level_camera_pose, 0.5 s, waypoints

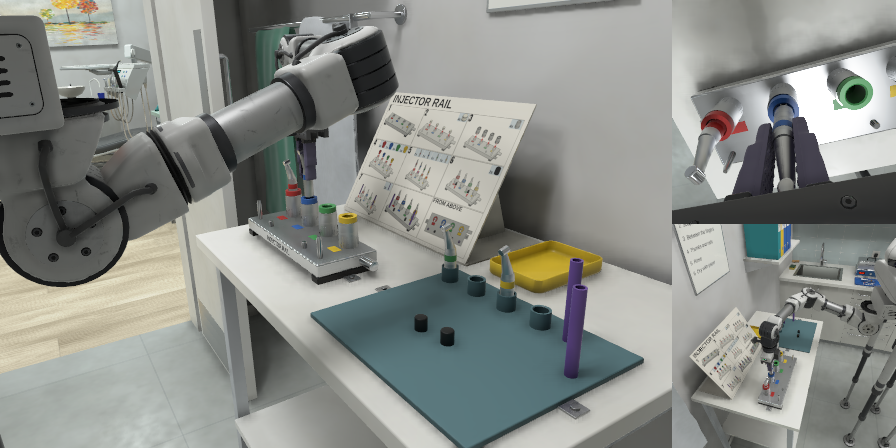R -66 235 1021, 0 100 0, 47 0 -88, 17. Base. Camera 370, -1 32 95, 100 5 0
R483559505500600500547500412017 B500500500

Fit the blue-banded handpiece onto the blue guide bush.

R483562505500600500547500412011
